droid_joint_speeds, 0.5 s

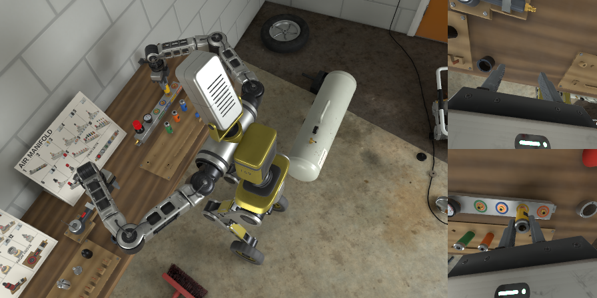R joints 99 38 -95 77 -83 93 -159, 530 -223 915, 0 0 -100, 31 -95 0, 28. L joints 122 73 -110 104 102 -98 30, 399 375 957, 0 0 -100, 0 -100 0, 70. Torso joints 315. Base. Camera -395 591 2234, 32 -40 -86, -88 -46 -12

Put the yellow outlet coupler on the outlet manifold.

[-0.03, 0.00, -0.01, 0.00, -0.02, -0.03, 0.00, 1.00, 0.00, 0.00, 0.00, 0.00, 0.00, 0.00, 0.00, 0.37, 0.000, 0.000, 0.000, 0.000]
